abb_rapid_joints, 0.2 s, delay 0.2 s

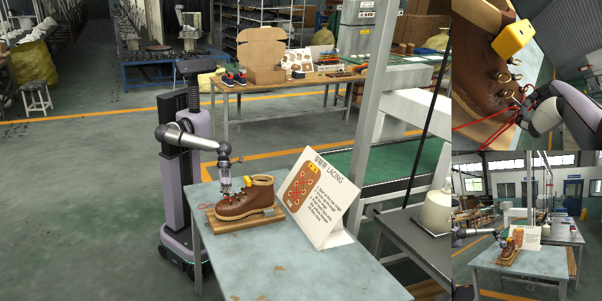R joints 127 50 50 90 -103 -75 76, 570 -301 134, -8 -5 -100, 77 -64 -3, 0, tips 14 31 90, 16 44 91, 6 37 57, -8 35 51. Torso joints 677. Base. Camera 1423 -1220 968, -61 66 -44, 74 68 -1
MoveAbsJ [126.8,50.3,49.8,90.4,-103.3,-74.8,76.0], vmax, fine, tool0;
g_MoveTo 0.0;
Set_thumb [14.4,31.4,90.5];
Set_index [15.9,43.9,90.9];
Set_middle [5.8,37.1,57.5];
Set_ring [-8.3,34.8,50.6];
Set_torso [677.0];
Set_base [0.0,0.0,0.0];

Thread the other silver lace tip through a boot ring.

MoveAbsJ [125.6,50.1,51.0,89.8,-102.1,-72.1,78.5], vmax, fine, tool0;
g_MoveTo 0.1;
Set_thumb [14.6,33.3,89.6];
Set_index [16.1,42.5,90.3];
Set_middle [5.7,37.1,58.1];
Set_ring [-8.3,34.8,50.5];
Set_base [-0.1,-0.1,0.0];
